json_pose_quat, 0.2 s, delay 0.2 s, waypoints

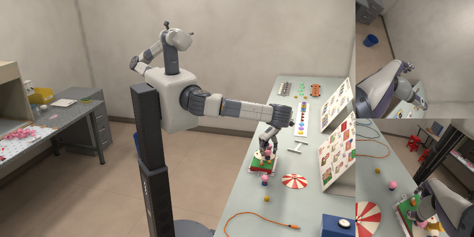R 449 -257 123, -6 -19 -98, -97 25 1, 33, tips 15 13 124, 15 80 125, 6 43 74, -10 40 66, -21 39 59. L 376 445 662, 99 10 3, 8 -93 36, 96, tips 15 12 123, 21 -106 124, 4 -106 125, -13 -107 122, -28 -104 102. Base. Camera -532 -1302 990, 37 83 -42, 89 -44 -8
{"right": {"position": [0.449, -0.257, 0.123], "rotation": [0.079, 0.608, -0.788, 0.057], "gripper": 0.033, "thumb": [0.015, 0.013, 0.124], "index": [0.015, 0.080, 0.125], "middle": [0.006, 0.043, 0.074], "ring": [-0.010, 0.040, 0.066], "little": [-0.021, 0.039, 0.059]}, "left": {"position": [0.376, 0.445, 0.662], "rotation": [0.098, 0.677, 0.160, 0.712], "gripper": 0.096, "thumb": [0.015, 0.012, 0.123], "index": [0.021, -0.106, 0.124], "middle": [0.004, -0.106, 0.125], "ring": [-0.013, -0.107, 0.122], "little": [-0.028, -0.104, 0.102]}, "base": [0.000, 0.000, 0.000]}

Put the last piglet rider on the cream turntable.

{"right": {"position": [0.418, -0.292, 0.115], "rotation": [0.158, 0.371, -0.913, 0.059], "middle": [0.006, 0.043, 0.073], "little": [-0.021, 0.039, 0.060]}, "left": {"position": [0.376, 0.445, 0.661], "rotation": [0.099, 0.678, 0.158, 0.711]}, "base": [0.001, 0.001, 0.000]}
